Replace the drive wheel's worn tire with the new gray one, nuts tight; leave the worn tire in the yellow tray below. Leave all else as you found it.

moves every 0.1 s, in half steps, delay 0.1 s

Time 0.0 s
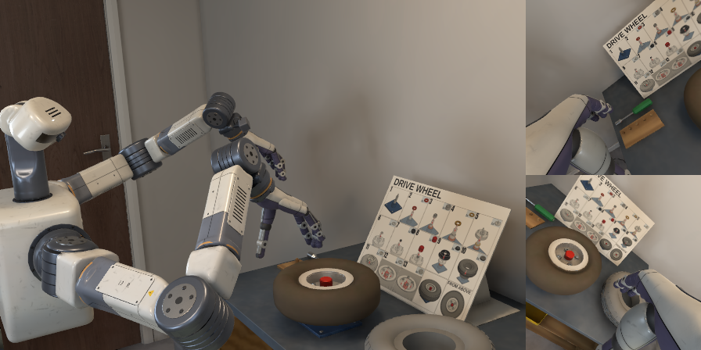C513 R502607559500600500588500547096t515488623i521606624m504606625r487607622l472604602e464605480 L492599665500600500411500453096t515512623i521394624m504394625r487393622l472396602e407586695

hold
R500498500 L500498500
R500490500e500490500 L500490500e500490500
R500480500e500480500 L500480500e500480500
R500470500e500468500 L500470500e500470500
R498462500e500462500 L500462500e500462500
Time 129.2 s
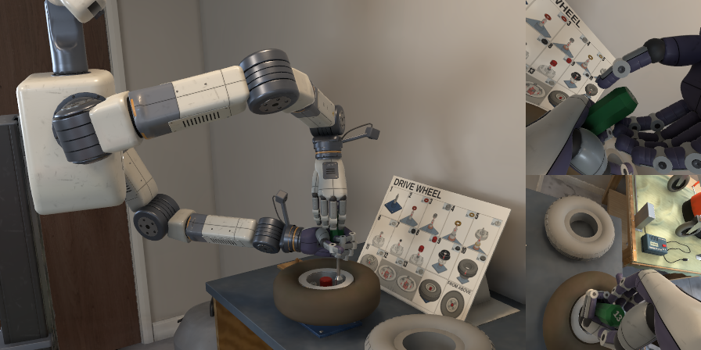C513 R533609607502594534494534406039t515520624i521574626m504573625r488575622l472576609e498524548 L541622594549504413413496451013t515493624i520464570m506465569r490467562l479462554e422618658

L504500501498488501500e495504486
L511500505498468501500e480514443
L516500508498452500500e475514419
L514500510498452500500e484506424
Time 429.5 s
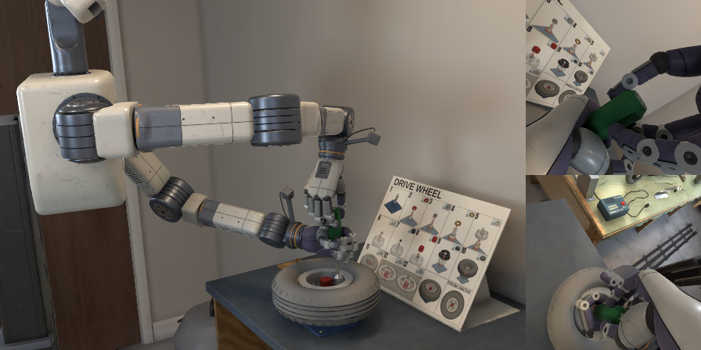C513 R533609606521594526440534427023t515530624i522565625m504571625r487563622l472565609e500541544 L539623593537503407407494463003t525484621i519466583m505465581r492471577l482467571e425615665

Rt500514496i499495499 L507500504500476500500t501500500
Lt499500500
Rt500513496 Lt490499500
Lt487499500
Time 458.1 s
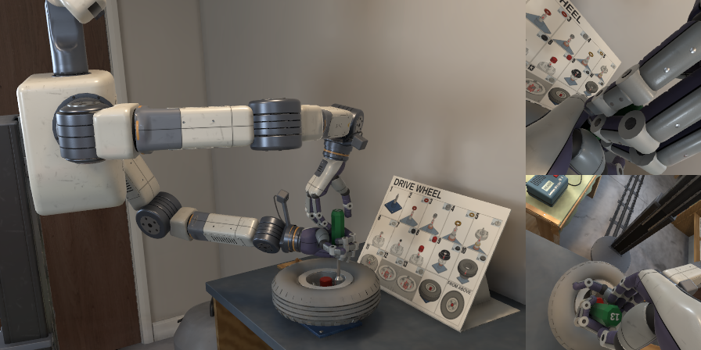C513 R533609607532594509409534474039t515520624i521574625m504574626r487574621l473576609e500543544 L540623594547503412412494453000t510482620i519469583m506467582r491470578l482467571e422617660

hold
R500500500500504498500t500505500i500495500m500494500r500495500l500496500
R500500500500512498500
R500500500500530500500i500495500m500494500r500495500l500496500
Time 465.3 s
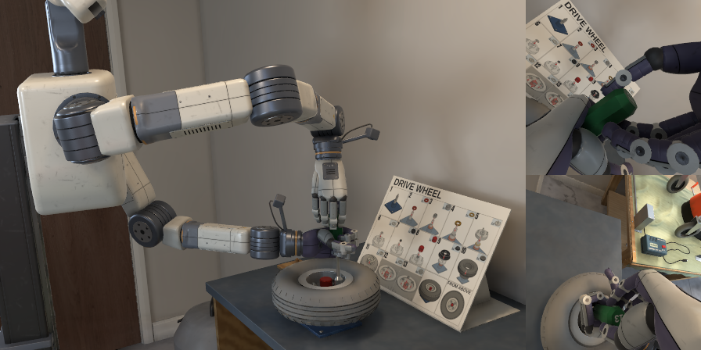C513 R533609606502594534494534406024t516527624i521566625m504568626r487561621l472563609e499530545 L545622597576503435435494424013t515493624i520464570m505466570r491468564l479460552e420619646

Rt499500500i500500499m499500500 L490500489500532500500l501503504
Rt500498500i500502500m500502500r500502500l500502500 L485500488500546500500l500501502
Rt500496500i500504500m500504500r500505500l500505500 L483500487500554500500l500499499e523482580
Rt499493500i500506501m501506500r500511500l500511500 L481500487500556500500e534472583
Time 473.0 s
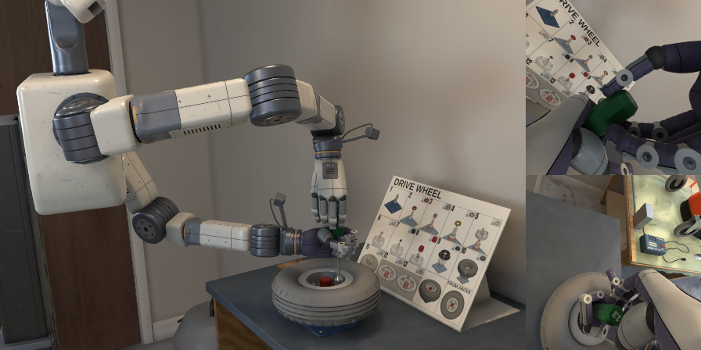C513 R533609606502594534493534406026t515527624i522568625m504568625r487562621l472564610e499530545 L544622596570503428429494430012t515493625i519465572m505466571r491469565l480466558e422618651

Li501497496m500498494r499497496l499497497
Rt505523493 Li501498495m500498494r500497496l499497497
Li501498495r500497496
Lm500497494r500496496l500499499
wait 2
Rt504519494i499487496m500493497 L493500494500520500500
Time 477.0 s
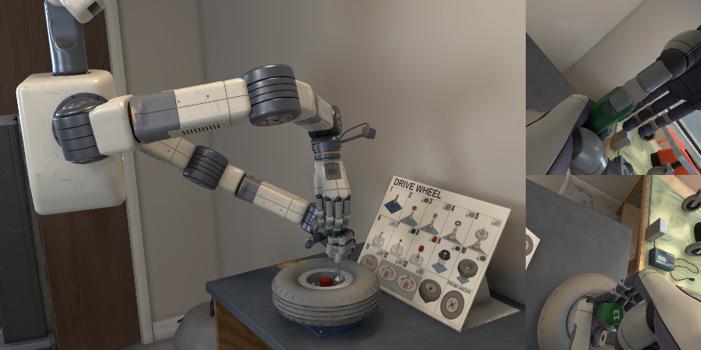C513 R533609606489594532530534411039t515520624i521574625m504574625r487574621l472576610e499528541 L525622593453502412412495547016t515493625i521461573m506462572r490465561l478462555e455589665

R487430493500378500500e488452441 L498498500502506499500
R469422484500380502500 L498498500500504500500
R455424476500380502500 L500494498500500500500
R449436472500382500500e478476416 L500488498500498500500
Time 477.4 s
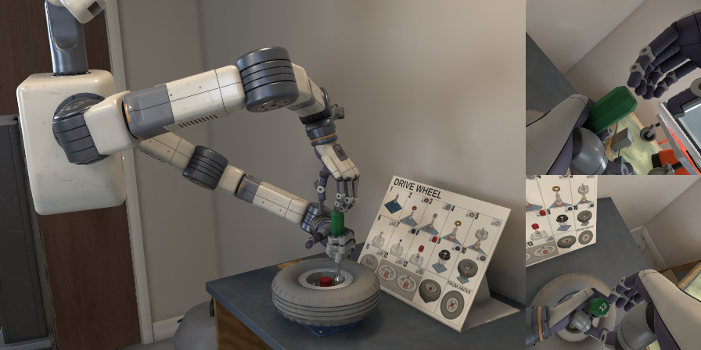C513 R529595604469594513587534463039t515520624i521574625m504574625r487574621l472576610e496519527 L526622593454502411411495545016t515493625i521461573m506462572r490465561l478462555e454590667

R461462484500382500500e483492436 L500474500
R476486496500380500500e493512457 L498458500500502498500
R485498502500378502500e499526471 L494448500500500494500l501501500
R481498501500380502500e501528480 L486438498499496489500l502502500
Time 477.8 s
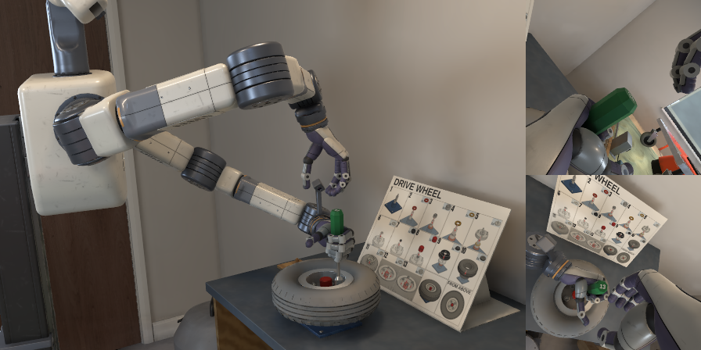C513 R523589600469594486585534539039t515520624i521574625m504574625r487574621l472576610e494520517 L526621593458499409410494542016t515493625i520462572m505462571r489465560l478462555e451592672

R473494499500380500500e502528484 L474438495500492484500l503502499
R468492498500378498500e505530495 L462464496506486483500l503501500
R478500496500380498500e506532500 L462504503502482486500
R491506496500378500500e508532508 L474506504497480487500l501499501
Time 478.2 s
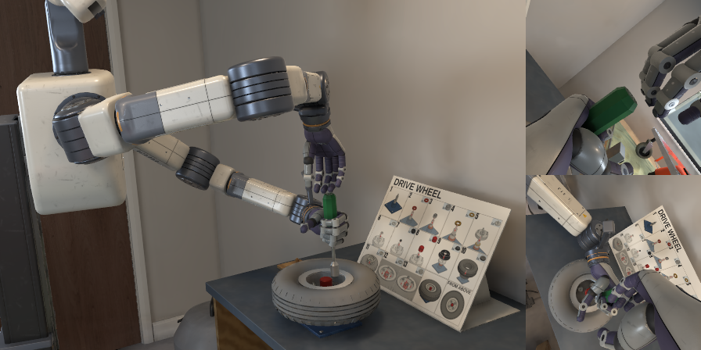C513 R519587599490594467528535589039t515520624i521574625m504574625r487574621l472576610e495526516 L521611593465498406406503535014t515493625i520463570m506464569r490466558l480463554e444594681

R497506495500380502500e509528515 L479506503493480486500
R489502495500380502500 L473500501493480488500
R481498493500380500500 L467496502491480487500
R480496491500378500500e509512529 L463494501491480487500
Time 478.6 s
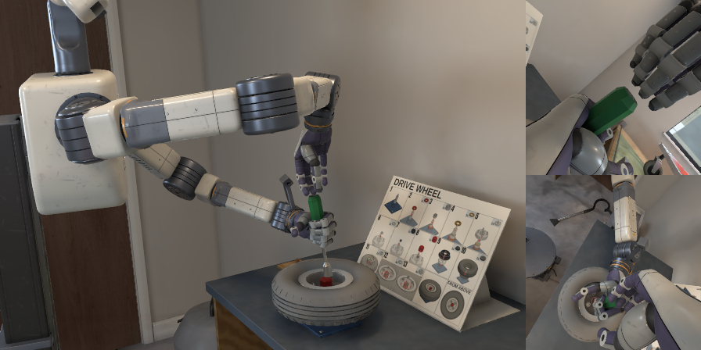C513 R519588598517594470452534581039t515520624i521574625m504574625r487574621l472576610e497532519 L517612593478496402403513521014t515493625i520464570m506464569r490466558l479462554e433603685

R486498490500380500500e509506531 L467498500491478485500
R492500492500380500500e507504529 L474498497491480487500
R494502490500380502500e505504522 L480504499490482489500
R492502490500380500500e505500522 L484508498492488492500
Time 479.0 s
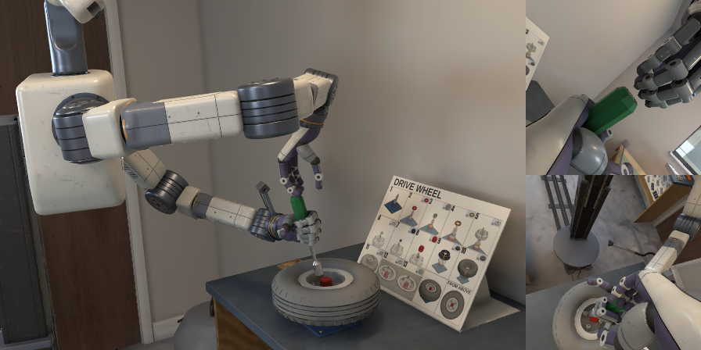C513 R516588597534594493408534519039t515520624i521574625m504574625r487574621l472576610e498533524 L511611593492492401403523506014t515493625i520464570m506464569r490466558l479462554e421611682

R492500490500378500500e502498515 L492512498495492495500
R492498490498378500500e501496511 L499512498
R494500490498382500500e500494506
R498500493498388501500e500492502
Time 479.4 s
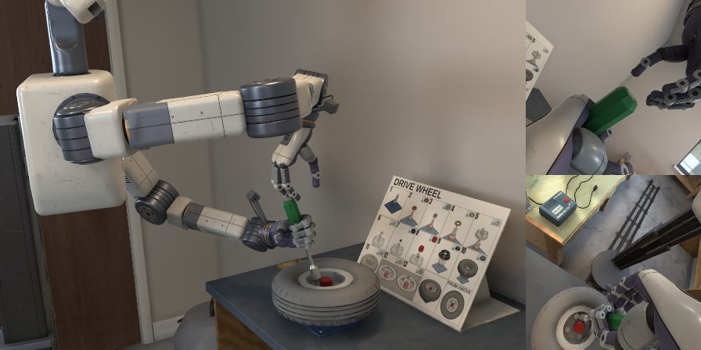C513 R514588596528594520425535444039t515520624i521574625m504574625r487574621l472576610e498532526 L510613593496489401404526501014t515493625i520464570m506464569r490466558l479462554e419614679

R499500496500426502500
R498500500500470500500
hold
hold
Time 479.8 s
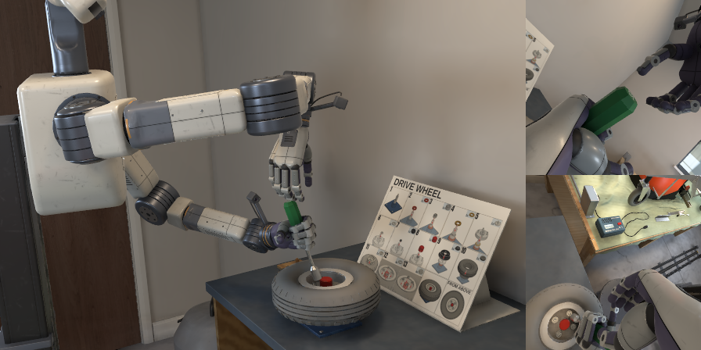C513 R514588596517594530455534417039t515520624i521574625m504574625r487574621l472576610e498532526 L510613593496489401404526501014t515493625i520464570m506464569r490466558l479462554e419614679

hold
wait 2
R498498501
hold
hold
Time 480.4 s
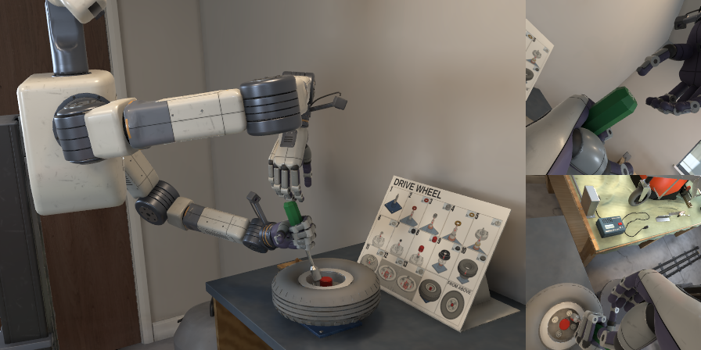C513 R514588596517594530455534418039t515520624i521574625m504574625r487574621l472576610e498532526 L510613593496489401404526501014t515493625i520464570m506464569r490466558l479462554e419614679

hold
L507504498498486501500
R500500500500498502500 L513508497495474505500
L514512495495472505500
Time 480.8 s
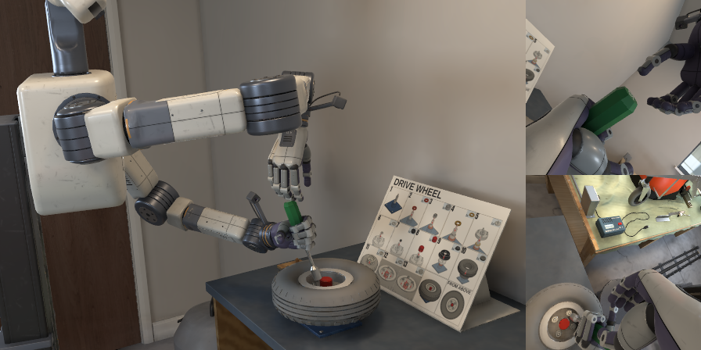C513 R514588596517594530455534418039t515520624i521574625m504574625r487574621l472576610e498532526 L511614592502487401403526495014t515493625i520464570m506464569r490466558l479462554e415617675

L513512497495476503500
L511516497498486501500
L509518496
L506514500
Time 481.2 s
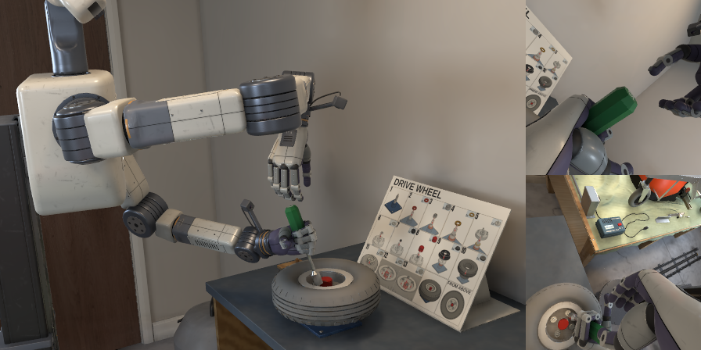C513 R513588596516594530455534417039t515520624i521574625m504574625r487574621l472576610e498532527 L514616592516485402405523481014t515493625i520464570m506464569r490466558l479462554e412620668

L502510500
L500508500
hold
L502502499
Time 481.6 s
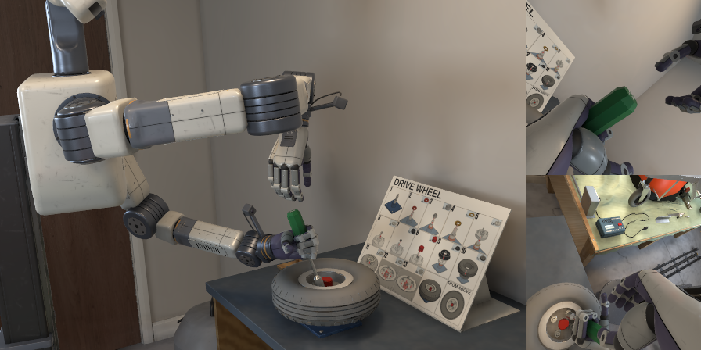C513 R513588596516594530455534417039t515520624i521574625m504574625r487574621l472576610e498532527 L515618592516484402405523481014t515493625i520464570m506464569r490466558l479462554e412620668

L505502497
L507504498
L509504496500500502500l499500500
L518504492503500511500l499500501
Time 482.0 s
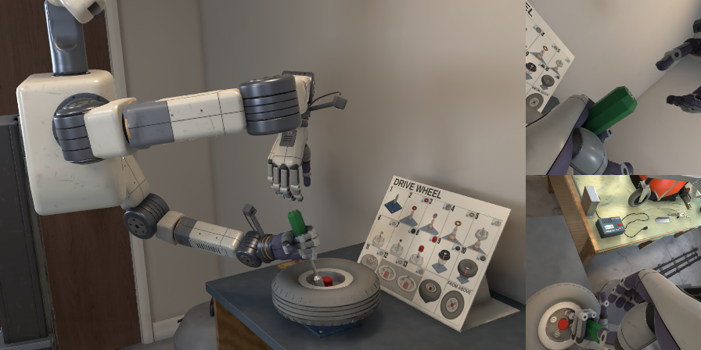C513 R513588596516594530455534417039t515520624i521574625m504574625r487574621l472576610e498532527 L515618591516485402405523481014t515493625i521464570m506464569r490466558l479462554e413620667

L528506489509500521500l499500501
L532508488512500526500
R506504501 L532506488511500528500l501500500
R518522511 L530510489511500528500
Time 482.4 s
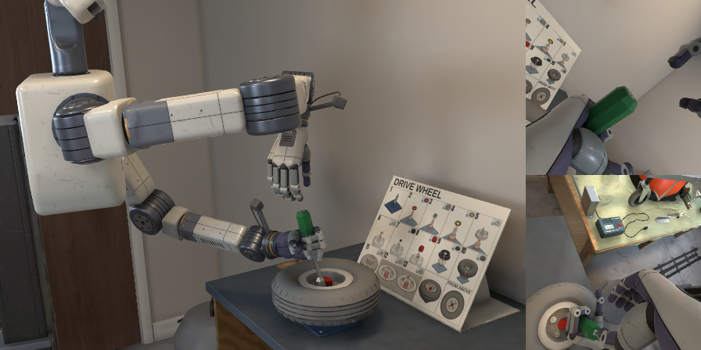C513 R513588596516594530455534417039t515520624i521574625m504574625r487574621l472576610e498532527 L520619589517493402402511482014t515493625i521464570m506464569r490466558l477462555e420616673

R532544521 L527512490512500526500
R543556527 L520510493510500519500
R543560526 L514508495507500514500
R530558518
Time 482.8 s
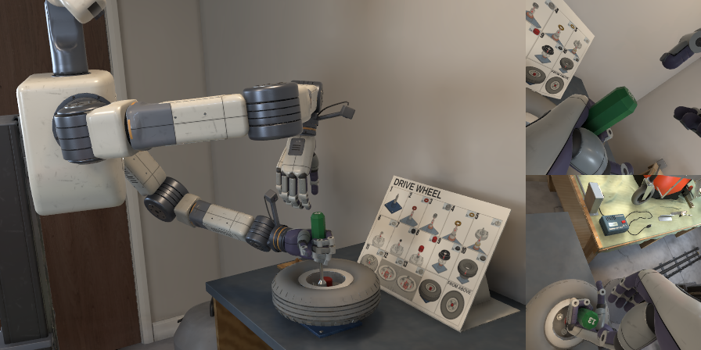C513 R520597600515594530455533417039t515520624i521574625m504574625r487574621l472576610e500537533 L525622587518502402402496482014t515493625i521464570m506464569r490466558l478462555e428610677

R514556508 L500504500
R503548503
R502538500e501512504
R500522500
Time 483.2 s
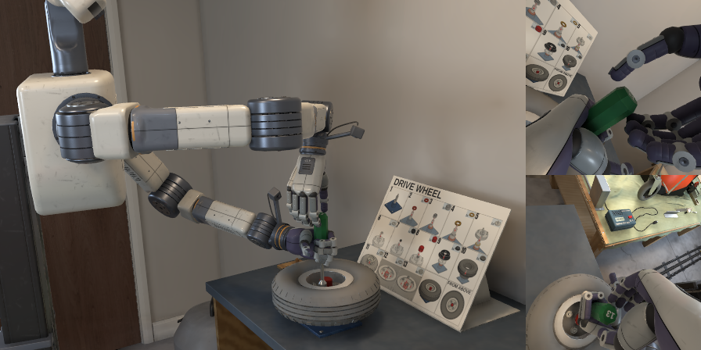C513 R523607602516594530455533417039t515520624i521574625m504574625r487574621l472576610e500542535 L526622587518504402402494482014t515493625i521464570m506464569r490466558l478462555e428609678

R500508500
hold
hold
R500500500500502500500t500504500i500495500m500496500r500495500l501496500 L500500500
L500498498
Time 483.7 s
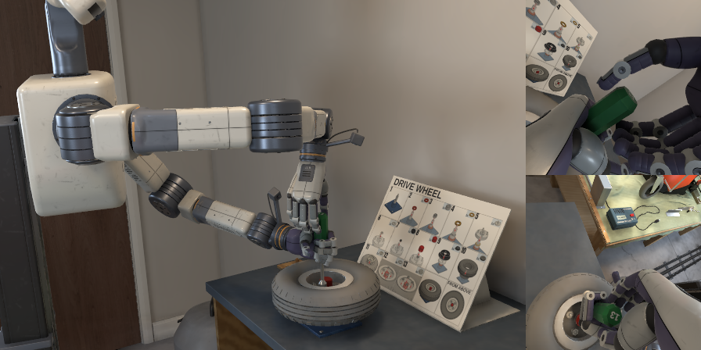C513 R523609602516594530455534417039t515520624i521574625m504574625r487574621l472576610e500542535 L526622587518504402402494482014t515493625i521464570m506464569r490466558l478462555e429610678

R502500500500502500500t500504500i500495500m500496500r500495500l500496500
Rt500503500i500495500m500496500r500495500l500496500
Rt500503500i500501500m500496500l500496500
Ri500501500m500496501l500496500
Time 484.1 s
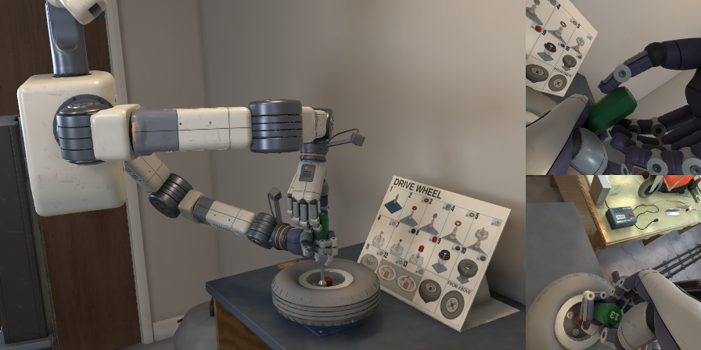C513 R523609602516594529454534418029t515524624i521569626m504568625r487567621l472570610e500542535 L526622587518504402402494482014t515493625i521464570m506464569r490466558l478462555e429610678

Rt501515496i499490497m500498499r500497500l500496500
Rt503530489i499479494m500494497
Rt505540481i499473491m501490495 Li500502505m500502507r500502507l502502505
Lm500499510r500500511l501500508
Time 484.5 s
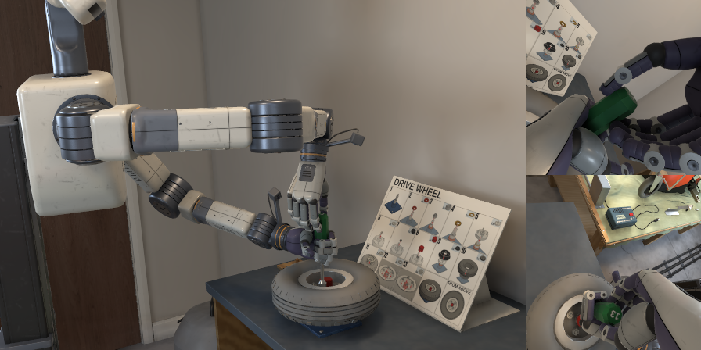C513 R523609602516594529454533418024t515528623i521569625m504566624r487564621l472566610e500542535 L526622586518504402402494482014t515493625i520464570m506465569r490466558l478463555e429610678

Rt505538482i499472490m501488495r500498500l500498500 Li500501506m500497512r500499511l501499509
Rt504534485i499473491 Li500501506m500499510r500498512l501500506
Rt504530488i499477493m500489496 Li500502505m500503505r500498511l502502503
Rt504525491i498480494m500490497 Li500502504m500505501r501500508l502503502
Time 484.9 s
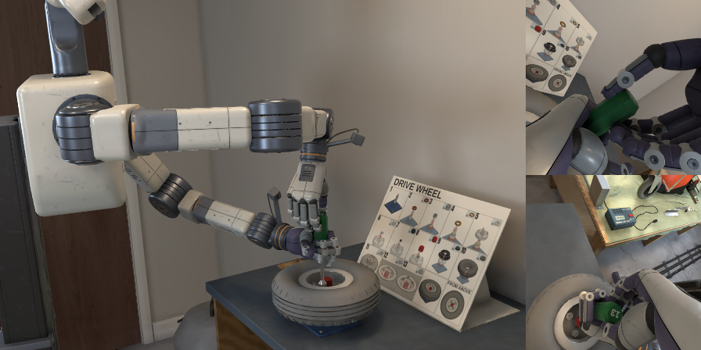C513 R523609602516594529454533417023t515529623i522569626m504567625r487562621l472564610e500542536 L526622587518504402402494482013t515493625i520466579m506464584r490466573l479463565e429610678

Rt503521493i498482495m500492498 Li499502504m500503499r501503503l502503503
Rt503518494i498484496m501493498 Li499501502m500501498r501504501l501502504
Rt503516495i499485496m501495498 Lm500499499r500503499l501501504
Rt502514496i499486496 Lr500501499l501501504
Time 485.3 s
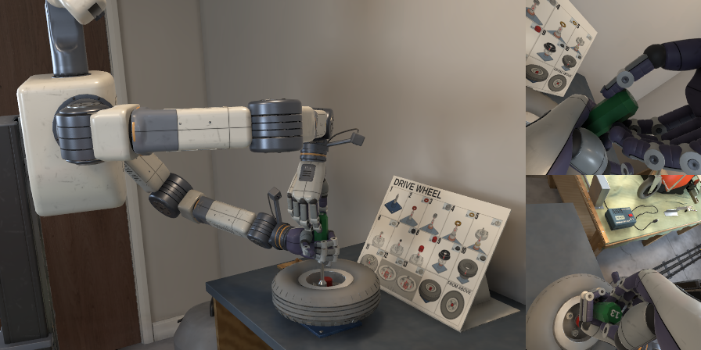C513 R523609602516594529454533417024t515529623i521570626m504566625r487562621l472564610e500542536 L526622587518504402402494482010t515493625i520468583m506468583r491469579l481467569e429610678

Rt501513496i499485496m500496498
Rt502515496i499484496
Rt502519494i499483495m501495498
Rt503524492i499480494m501494498
R500500502502502499500t503525491 L500502502
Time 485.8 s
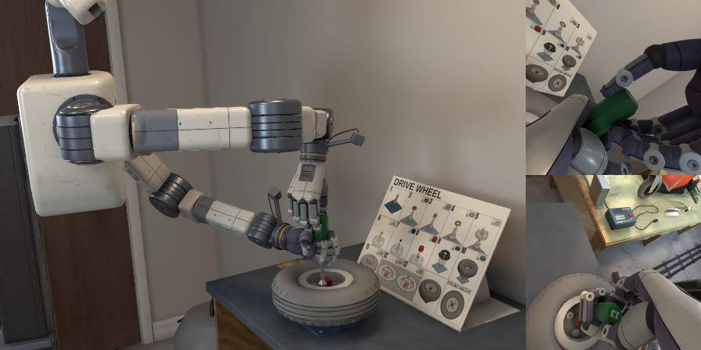C513 R523609602516594529454533418024t515528624i521569625m504565624r487562621l472564610e500542535 L526622587518504402402494482010t515493625i519468583m506467582r491470579l482468571e429610678

R500500502502506499500t503525491m500493498 L500506506
R500500502502518500500 L506506508500490500500
R500500502500538500500t503521493i499482495m501494498 L511504507498474500500
R499500504500564498500m501495498 L513500505498460500500
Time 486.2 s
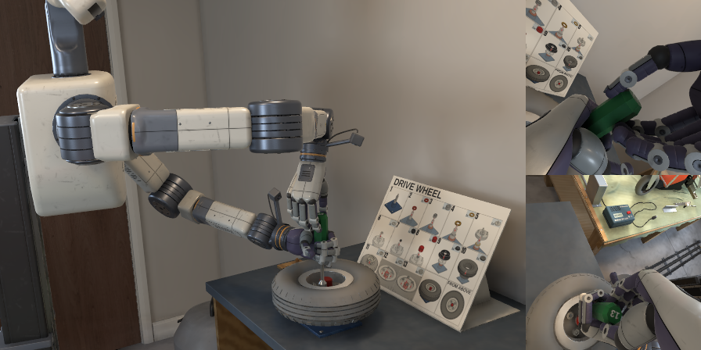C513 R523609602518594528447533422024t515528624i521569625m503565625r487562621l472564610e500543536 L527623588522503402403494478010t515493625i519468583m506467582r491470579l482468571e425613675

R497500503500594498500t503520493i499483495e499510496 L515500506500454500500
R497500503502612499500t503519494i499485496 L513500507500462500500
R499500506502620499500t502511497i499488497m500497499e497508479
R500502506500618498500t502513497i499487497
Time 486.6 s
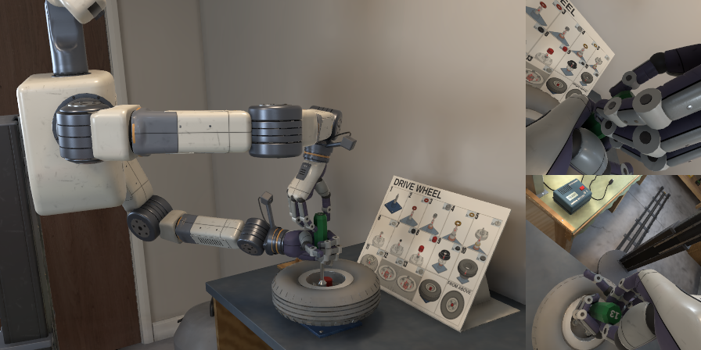C513 R523609602532594510410534471024t515528624i522569625m504565625r487562621l472564610e500545534 L530623589546503411412495454010t515493625i519468583m506467582r491470579l482468571e413621658

R502502507500618500500t502515496i499486496 L503500503500498500500
R502502507500620500500t503517495e497500470
R503500505500620500500t503519494i499485496m500497499
R503500503499620498500t504522493i499484496m501496499
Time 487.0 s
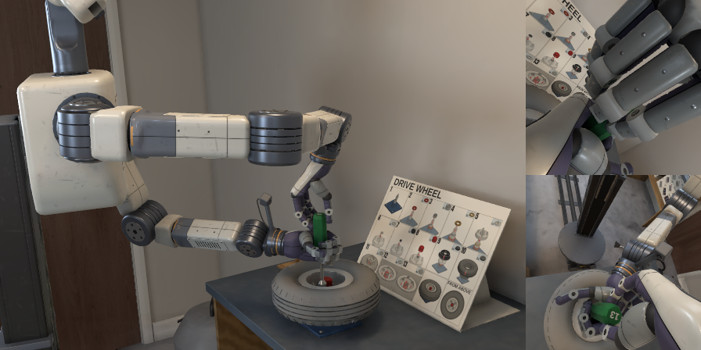C513 R523609603529594483418534546024t515527624i522568625m504565624r487562621l472564610e499546529 L530623590547503412412495452010t515493625i519468583m506467582r491470579l482468571e413621657

R506500501499620498500t504524492i498483495e493488461
R506500501500620498500
R506500500500620498500
R507500498498620500500t504521493i499483495e493478471 L500500500
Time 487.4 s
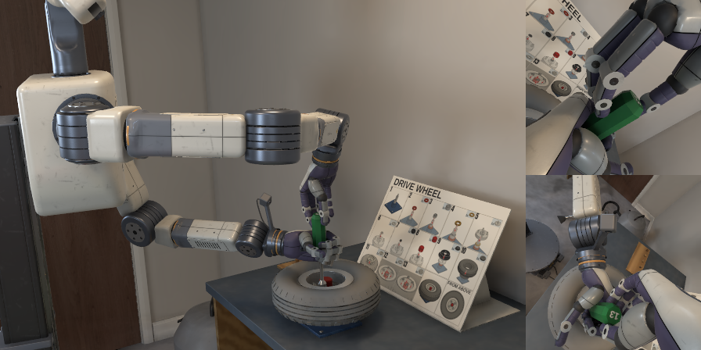C513 R523609603507594467479534592024t515528624i521569626m504565625r487562621l472564610e498544521 L530623590548503412412494452010t515493625i519468583m506467582r491470579l482468571e413622657

R505500497498620500500t504520494i499484496
R505500497498620500500
R503500495498620500500t503518494i499486496m500496499e500480500
R503502495498622501500t503517495m500497499
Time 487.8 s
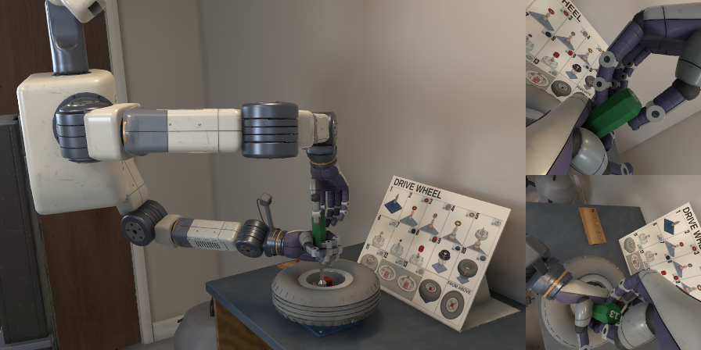C513 R523609603480594473553534578024t516528624i521569626m504565625r487562621l472564610e497540519 L530623589547503412412495452010t515493625i519468583m506467582r491470579l482468571e413621657

R503502495498622501500t503516495i499486496e503482513
R501500494498620501500
R500500494498622501500i499486496
R499500496498620501500t503518494i499485496e508496535
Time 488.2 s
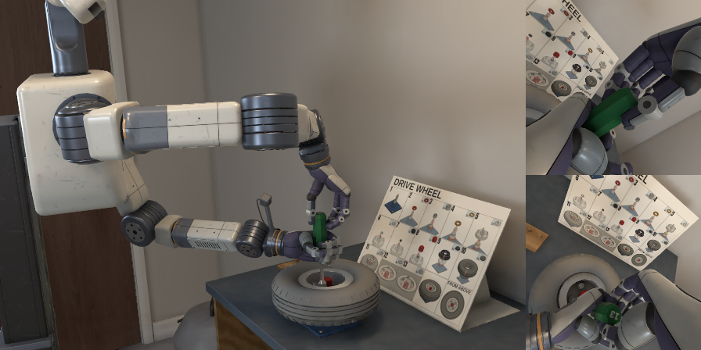C513 R523609602466594496593534512024t516527624i521569625m504565625r487562621l472564610e498538522 L530623589547503412412495452010t515493625i519468583m506467582r491470579l482468571e413622657

R497500495498620501500t503521493i499483495m500496499
R497500497500620502500t503522493
R495500497500620500500e506512533
R495500497500620500500t504522493
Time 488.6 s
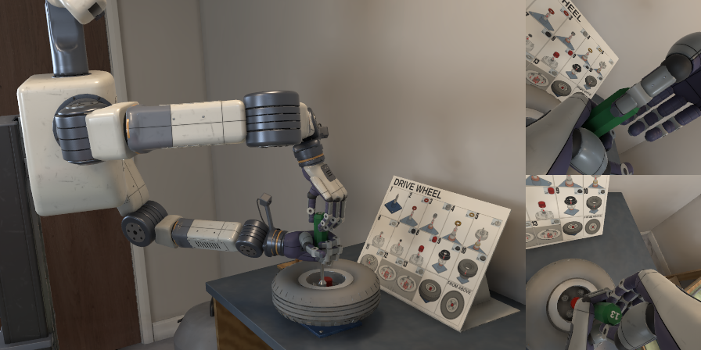C513 R523609602474594522571534439024t515528624i521568625m503565625r487562621l472564610e499539528 L530623590547503412412495452010t515493625i519468583m506467582r491470579l482468571e413622657

R494500499500620502500t504521494e506512533
R494500500501596502500t504519494i499484496m501497499
R498500501500550502500t504518494
R500500500500516500500t504517495i499486496
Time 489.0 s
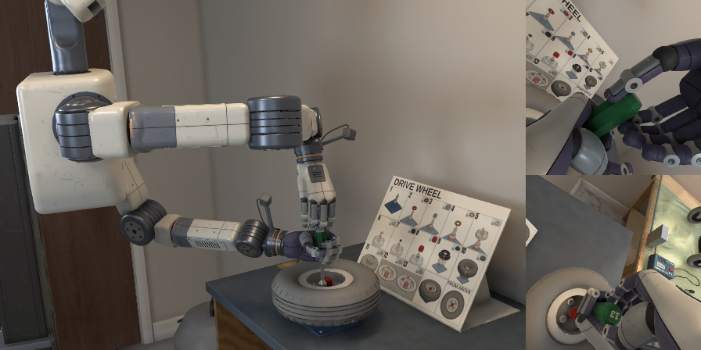C513 R523609602495594534513534407024t515528624i521569626m504565625r487562621l472564610e500541533 L530623590547503412412495452010t515493625i519468583m506467582r491470579l482468571e413621657

Rt503516495m500498499
R500500500502500500500
hold
R500500502502498500500t501510498i499491498m500499500
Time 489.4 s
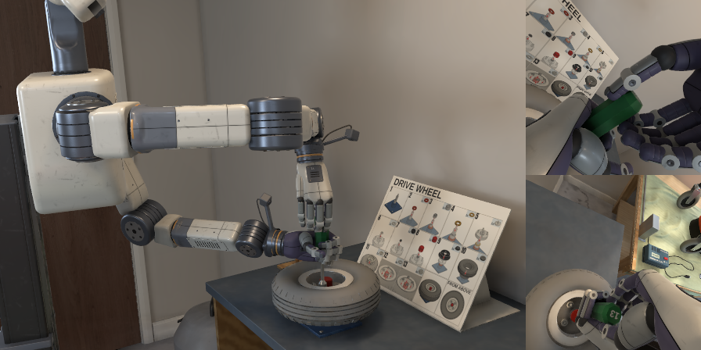C513 R523609602496594533510534406024t516527624i521569626m504565625r487562621l472564610e500541533 L530623589547503412412495452010t515493625i519468583m506467582r491470579l482468571e413621657

R500500502502496500500t500502500i500498500m500499500
R500500500500488500500t500498500i500502500m500502500r500502500l500502500
R502500500500466500500t501497500i500504500m500504500r500504500l500504500
R504502501500440500500t500494500i500506500m500508500r500511500l500510500e498488485
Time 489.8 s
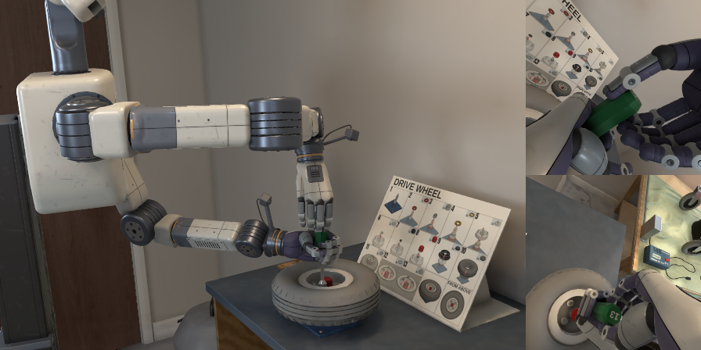C513 R523609602494594533516534407028t515525624i521571626m504566625r487563621l472565610e500541532 L530623590547503412412495452010t515493625i519468583m506467582r491470579l482468571e413621657

R506500501502410500500t500494500i500505500r500511500l500511500
R505500503502390500500t499496500i500501500
R503500503500382500500e494488466
R503500505500380500500
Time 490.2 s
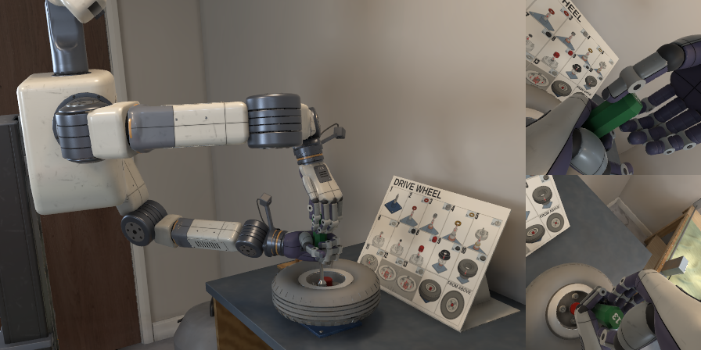C513 R523609602475594524568535436040t515519624i521575626m504573625r487574621l472576610e499539527 L530623590547503412412495452010t515493625i519468583m506467582r491470579l482468571e413621657

R500498506500380500500
R500500506500380500500t500501500e493498469
R500500506500380500500
R499500506500380500500e494500476
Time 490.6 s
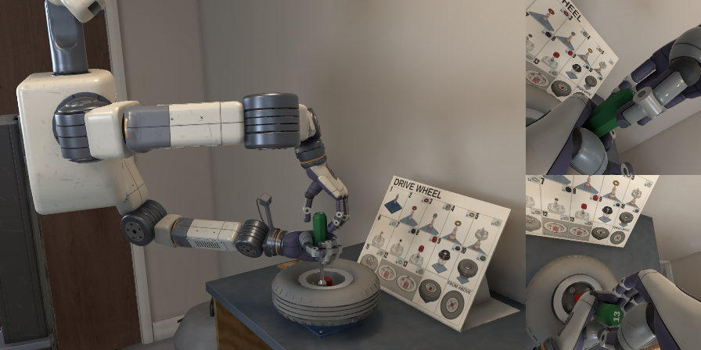C513 R523609602465594497593535508039t515520624i521574626m504573625r487574621l472577610e498538521 L530623590547503412412495452010t515493625i519468583m506467582r491470579l482468571e413621657

R497500503500380500500
R495500503502380500500
R495500503502378500500e501516496
R495500503502378500500
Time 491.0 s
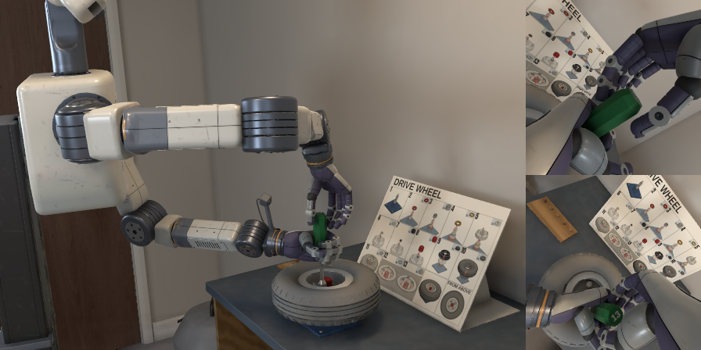C513 R523609603478594473557535574039t515520624i521574626m504573625r487574621l472577610e497540519 L530623589547503412412495452010t515493625i519468583m506467582r491470579l482468571e413621657

R494500500500380498500
R494502500500380500500e504518517
R494500499500380500500
R494500499500380500500
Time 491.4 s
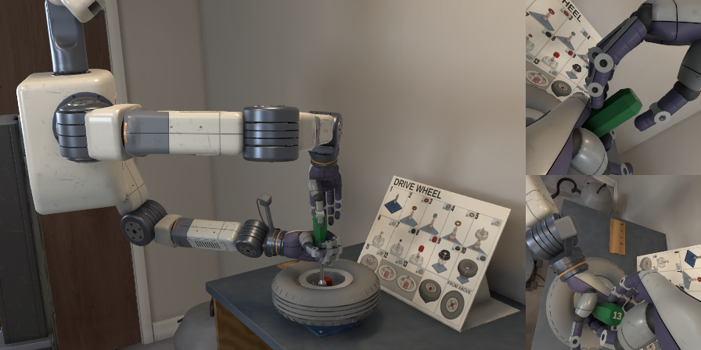C513 R523609602506594466483535592039t515520624i521574626m504573625r487574621l472577610e498544523 L530623589547503412412495452010t515493625i519468583m506467582r491470579l482468571e413622657

R495500497502378500500e506508533
R495500495500378500500
R497498495500378500500
R499500496500380500500e505500536
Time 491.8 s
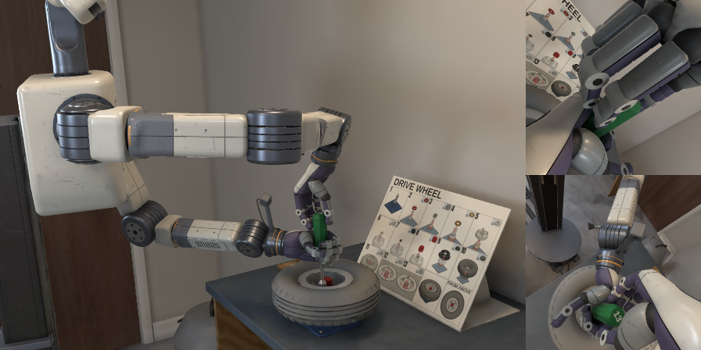C513 R523609602529594482420534549039t515520624i521574626m504573625r487574621l472577610e499546529 L530623589547503412412495452010t515493625i519468583m506467582r491470579l482468571e413622657

R501502494500380500500
R502500492500380500500
R501500494500380500500e503488521
R503500495500380500500
